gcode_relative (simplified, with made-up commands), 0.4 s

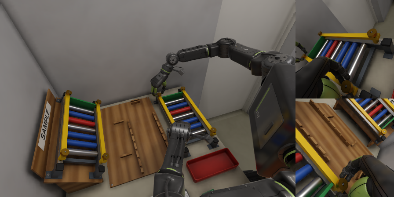R 531 -297 94, 0 0 -100, 62 79 0, 28, tips 15 25 124, 24 68 125, 6 68 125, -10 40 65, -21 39 58. L 340 -20 92, 0 1 -100, 0 100 1, 28, tips 15 -25 124, 24 -68 126, 6 -68 125, -10 -40 65, -21 -39 58. Base. Camera 329 420 782, 26 -67 -70, -95 -31 -6

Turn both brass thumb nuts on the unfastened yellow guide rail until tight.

T1 G91 G1 X0.4 Y1.0 Z0.7 A0.2 B0.0 C12.4 S28.1
T1 M100 (thumb) -0.1 1.1 0.0
T1 M100 (ring) 0.0 -0.1 1.0
T1 M100 (little) -0.7 0.1 1.1
T2 G91 G1 X0.8 Y0.0 Z0.5 A-0.5 B0.3 C12.4 S27.6
T2 M100 (little) -0.4 0.1 1.9
